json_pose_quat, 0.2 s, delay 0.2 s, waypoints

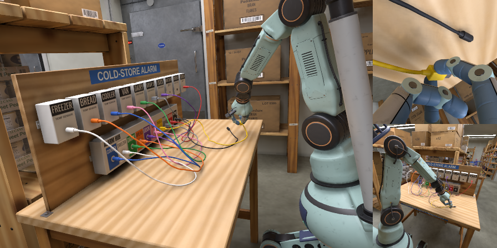R 297 -305 50, 15 -53 -84, 41 -74 54, 19, tips 0 28 102, 12 0 143, -12 0 143. Base. Camera 106 854 371, 37 -89 -26, -93 -36 -8
{"arm": {"position": [0.297, -0.305, 0.050], "rotation": [0.285, 0.932, 0.224, 0.013], "gripper": 0.019, "thumb": [0.000, 0.028, 0.102], "index": [0.012, 0.000, 0.143], "middle": [-0.012, 0.000, 0.143]}, "base": [0.000, 0.000, 0.000]}

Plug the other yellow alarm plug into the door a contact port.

{"arm": {"position": [0.319, -0.307, 0.108], "rotation": [0.363, 0.879, 0.303, -0.056], "gripper": 0.022, "index": [-0.015, -0.001, 0.126], "middle": [0.014, -0.003, 0.126]}, "base": [-0.001, 0.000, 0.000]}
